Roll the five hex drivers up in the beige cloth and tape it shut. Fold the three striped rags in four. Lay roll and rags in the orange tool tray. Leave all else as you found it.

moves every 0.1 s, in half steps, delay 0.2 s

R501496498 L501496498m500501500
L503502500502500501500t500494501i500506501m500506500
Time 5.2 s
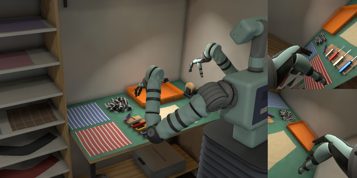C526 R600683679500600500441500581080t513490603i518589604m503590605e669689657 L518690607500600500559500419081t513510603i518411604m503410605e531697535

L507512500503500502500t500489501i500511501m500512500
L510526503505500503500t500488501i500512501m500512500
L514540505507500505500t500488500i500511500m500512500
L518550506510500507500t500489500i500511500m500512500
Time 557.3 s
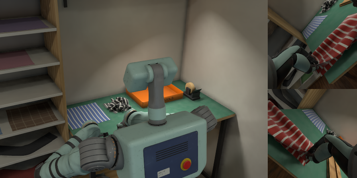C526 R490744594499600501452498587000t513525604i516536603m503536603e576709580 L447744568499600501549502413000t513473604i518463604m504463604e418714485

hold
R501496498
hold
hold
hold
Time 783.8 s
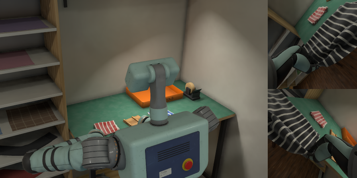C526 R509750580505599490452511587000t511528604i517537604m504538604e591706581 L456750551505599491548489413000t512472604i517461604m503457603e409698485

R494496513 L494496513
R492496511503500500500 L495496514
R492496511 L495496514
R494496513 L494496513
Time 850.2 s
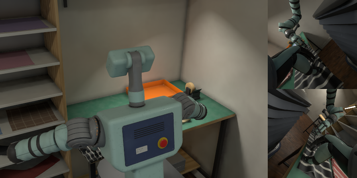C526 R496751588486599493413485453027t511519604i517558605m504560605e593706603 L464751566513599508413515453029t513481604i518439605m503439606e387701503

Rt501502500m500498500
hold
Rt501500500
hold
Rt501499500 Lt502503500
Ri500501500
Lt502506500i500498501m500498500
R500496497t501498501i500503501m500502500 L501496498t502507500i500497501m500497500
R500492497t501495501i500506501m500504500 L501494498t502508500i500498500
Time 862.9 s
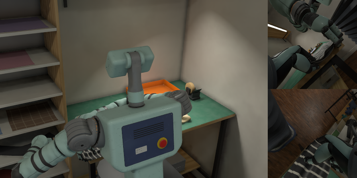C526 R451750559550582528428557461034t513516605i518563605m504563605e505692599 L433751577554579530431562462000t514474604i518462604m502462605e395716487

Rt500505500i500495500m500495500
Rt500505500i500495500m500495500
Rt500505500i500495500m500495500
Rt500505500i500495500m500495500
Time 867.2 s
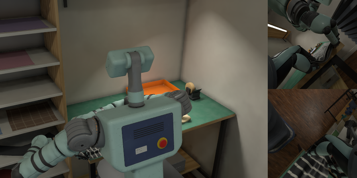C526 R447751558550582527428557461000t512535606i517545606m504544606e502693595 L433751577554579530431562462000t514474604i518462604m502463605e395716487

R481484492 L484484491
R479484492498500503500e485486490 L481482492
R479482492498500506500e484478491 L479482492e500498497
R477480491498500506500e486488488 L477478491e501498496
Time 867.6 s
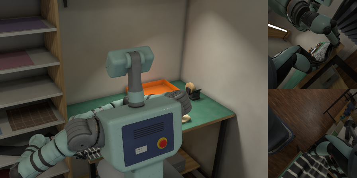C526 R443749557549583526427556460000t512535606i517545606m504544606e500691593 L429749576553579529431561462000t514474604i518462604m502463605e393713486

R476478488497500505500e486496482 L478476489e495492497
R476476488498500503500e486494482 L478474489499502502500e493492495
R475470487499500504500 L476470488e496494495
R472470488499500504500 L475468487499500502500e495490494
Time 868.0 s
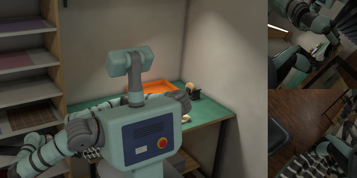C526 R437745555546585524425552459000t512535606i517545606m504544606e497688590 L424745574553579529430561462000t514474604i518462604m502463605e392712484

R473468486498500506500 L475466487
R473468486 L476466488499500502500e492488494
R475468487498500503500 L475466490e495496497
R476468488497500505500 L475468490499500502500e495490497
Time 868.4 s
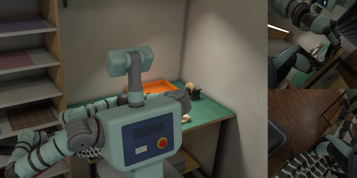C526 R430739552544587523424550459000t512535606i517545606m504544606e493685586 L417738571553580529430560462000t514474604i518462604m502463605e391709482

R478468489497500508500 L480468491499500504500
R491468496496500512500e500482510 L492466494498500506500
R503468502493500517500e513480536 L504466501497500505500
R515468510488500521500e528482554 L516468509495500507500
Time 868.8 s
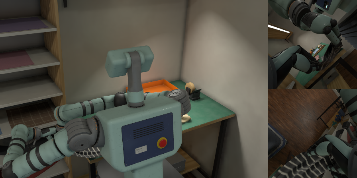C526 R425733550540589521422546457000t512535606i517545606m504544606e491681585 L412732569551582528428558461000t514474604i518462604m502463605e389706480

R524470512487500522500 L522470513496500509500
R530472514485500524500 L527470514495500511500
R531474515487500522500 L531472515495500511500
R534480517488500521500 L534478517494500513500
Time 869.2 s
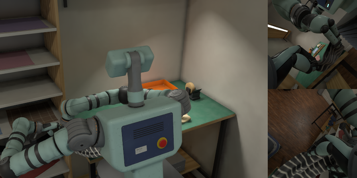C526 R427727551527595515416531455000t512535606i517545606m504544606e496679594 L414726571546585525425553459000t514474604i518462604m503463605e387702481

R536484518488500521500 L537484517491500516500
R538488519489500519500 L541486519491500516500
R539490521489500519500 L542486520491500516500
R541490519490500517500 L541488519491500516500
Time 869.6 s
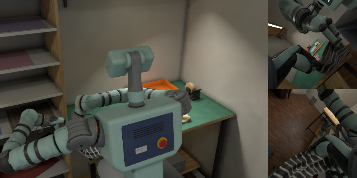C526 R434723555508600505413509452000t512535606i517545606m504544606e512686607 L422722575536591519420541456000t514474604i518462604m503463605e384697488

R537490517491500516500 L536488518491500516500
R528492512492500511500 L530490514494500513500
R519496508494500508500 L521492508497500508500
L510494503499500504500
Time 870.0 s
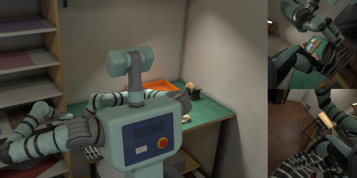C526 R441721559495600497412494452000t512535606i517545606m504544606e524692613 L430720579525596513416528454000t514474604i518462604m503463604e383694496

R503496500
hold
hold
hold
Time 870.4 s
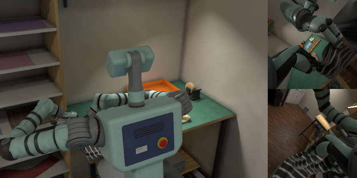C526 R443721560492600496412491453000t512535606i517545606m504544606e526693613 L432720580522597512415525454000t514474604i518462604m503463604e383693497

R509502501499500502500 L510502503498500503500
R515506506498500503500 L517506507495500507500
R525512510497500508500 L525512513494500513500
R531518512496500509500 L533518516493500517500
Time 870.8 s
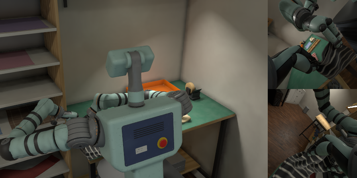C526 R443722560492600495412490453000t512535606i517545606m504544606e527693613 L432720580521597511415524454000t514474604i518462604m503463604e383693498

R534522514493500510500 L539520518492500519500
R536524515493500510500 L541522519489500519500
R536524515496500509500 L539522518489500519500
R534522514496498509500 L537522517491500520500
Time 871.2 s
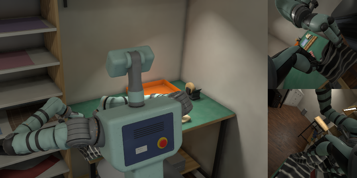C526 R449726563485599492413483453000t512535606i517545606m504544606e537700614 L438725584510599506413512453000t514474604i518462604m503463604e384693506

R530524514495498511500 L534524517492500519500
R526526511495500511500 L531524515491500516500
R525526510494500508500 L529526511491500516500
R523526509494500508500 L526526511493500517500
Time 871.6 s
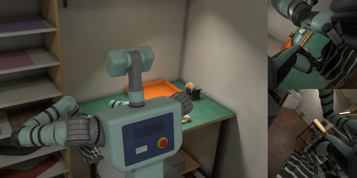C526 R456732567477596487416473454000t512535606i517545606m504544606e553708612 L446732588494600496412493452000t514474604i518462604m503463604e389692521

R523526509495500511500 L526526511494500515500
R521526508495500511500 L526526511492500514500
R520524507496500509500 L525524510492500514500
R518522506497500508500 L521522508494500513500
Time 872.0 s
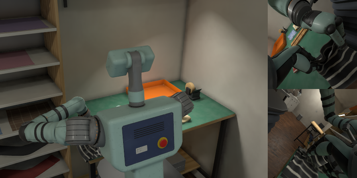C526 R461739569469594483418465455000t512535606i517545606m504544606e563713609 L452738591483598490414480453000t514474604i518462604m503463604e394693530

R514518505497500505500 L517518504496500509500
R510516503498502503500e518512488 L512516504497500508500
R509514501498500503500e515512489 L509516504497500508500
R509512501498500503500e512506494 L510514503497500508500
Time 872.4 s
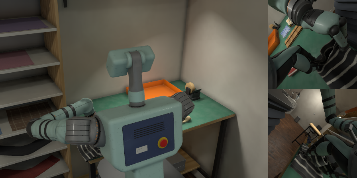C526 R464744570465592481420460456000t512535606i517545606m504544606e568715606 L455743593474595485416470454000t514474604i518462604m503463604e399694536

R509512501 L510512503498500506500
R507512500500500503500 L509512504498500506500
R504508501498500503500 L506510502
R503504500 L504504501498500503500
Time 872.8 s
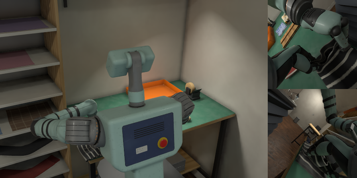C526 R466747571463591480420458457000t512535606i517545606m504544606e571716605 L457747594469594483418465455000t514474604i518462604m503463604e402694540

R501500498 L504500498
hold
hold
hold
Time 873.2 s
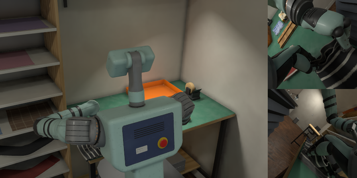C526 R466748571462590479421456457000t512535606i517545606m504544606e572716605 L458749594467593482419462456000t514474604i518462604m503463604e403695541

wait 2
R500498497 L498498499
L497498498
hold
R500496497
hold
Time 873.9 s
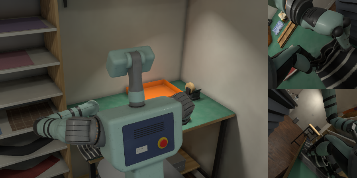C526 R466749571462590479421456457000t512535606i517545606m504544606e572717605 L458749594467593482419462456000t514474604i518462604m503463604e403695541

hold
R503498500502500501500 L503496500
R507498500 L507496500
R509498501 L509498501
R509498501 L508498503
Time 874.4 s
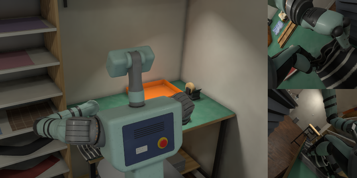C526 R467749571461590479421456457000t512535606i517545606m504544606e572716604 L458749594467593482419462456000t514474604i518462604m503463604e403695541

R509496501 L508498503
R508496503 L507498500503502500500
L506498499
L503496500500500500500
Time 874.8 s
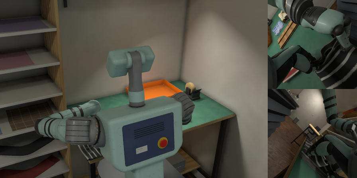C526 R468748572461590479421456457000t512535606i517545606m504544606e574715605 L460749595467593482418463456000t514474604i518462604m503463604e404695542

R501498498
hold
L500498497
Rt502517494i500490496m500497497 Lt500488496i499505498m501500499
Rt501500499i501505500m500507499 Lt499498499i500491501m500488501
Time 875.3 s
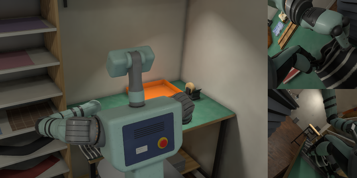C526 R469749573461590479421456457000t512535606i517545606m504544606e574715605 L460749595467593482418463456000t514474604i518462604m503463604e404695542

Rt501489499i500514499m500513499 Lt499507500i501480502m500482502
Rt501485499i499515500 Lt499510500i500480501m500481501
Rt500482499i499513499m500511500 Li499484500m501488500
Rt500489499i500506499 Lm501492500
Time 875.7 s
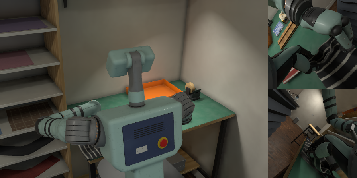C526 R469749573461590479421456457014t513528605i518555606m504555605e574715605 L460749595467593482418463456018t513478604i519447606m503447606e404695542

Rt500495499 Li499497500
Rt500499500m500501500 Lt500500501m500498500
hold
Ri500499500
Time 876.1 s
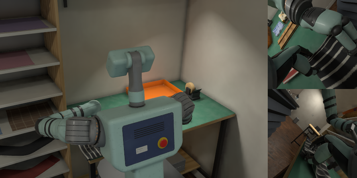C526 R469749573461590479421456457031t513518604i518561605m504561605e574715605 L460749595467593482418463456030t513482605i518439605m504440605e404695542

L501496498
R501496498
R501494498 L501494498
hold
R501494498 L501494498
hold
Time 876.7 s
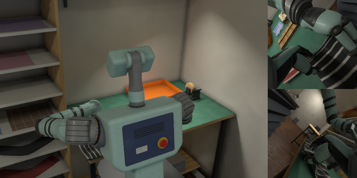C526 R469748573461590479421456457030t513518604i518560605m504561605e575715605 L460748595467593482418463456030t513482605i518439605m504440605e404695542

R502494497 L501494498
hold
R501494498 L501496498
R503494500 L503496500
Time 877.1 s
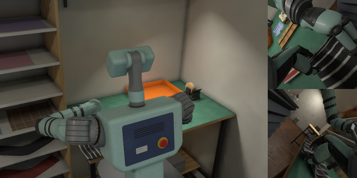C526 R469748573461590479421456457030t513518604i518560605m504561605e575715605 L460748596467593482418463456030t513482605i518439605m504440605e404694543

R509496501 L506494502
R514496505 L510494503
R515496506 L512496504
R515496506 L512496504
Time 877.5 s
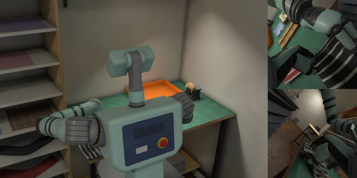C526 R471747574461590479421456457030t513518604i518560605m504561605e577714606 L462747596467593482418463456030t513482605i518439605m504440605e405694544

R515496506 L512496504
R515496506 L509496504
R512492504 L509492504
R510486503 L509486501
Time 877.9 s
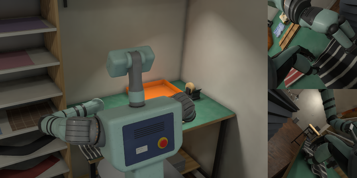C526 R474747575461590479421456457030t513518604i518560605m504561605e579712606 L464747597467593482418463456030t513482605i518439605m504440605e407694545

R504474501 L506474499
R500462497 L501462498
R498456496 L500456497
R498458496 L500456497
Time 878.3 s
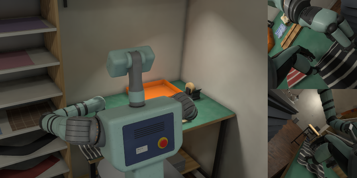C526 R476743576461590479421456457030t513518604i518560605m504561605e581710607 L466743598467593483418463456030t513482605i518439605m504440605e408692547

R500472497 L500470500
R500486497 L501488498
hold
L500496497
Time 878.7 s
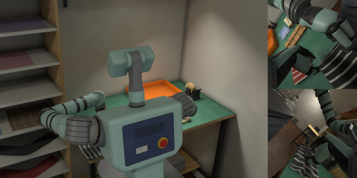C526 R475736576461590479421456457030t513518604i518560605m504561605e581706610 L466736598467593482418463456030t513482605i518439605m504440605e407687548

R500498497
R498506496502500497500 L495504497501500498500
R495514497506500492500 L492514494503500495500
R493522495506500487500 L487522491506500492500
R493530493509500484500 L482528487505500489500
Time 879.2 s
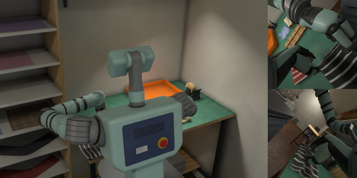C526 R475737576463591480420458457030t513518604i518560605m504561605e579706610 L465737598468593483418464456030t513482605i518439605m504440605e406689546

R491532491510500483500 L483530486505500489500
R491532491509500484500 L485530487507500490500
R495526494506500487500 L489524492506500492500
R498516496505500493500 L495516494502500494500
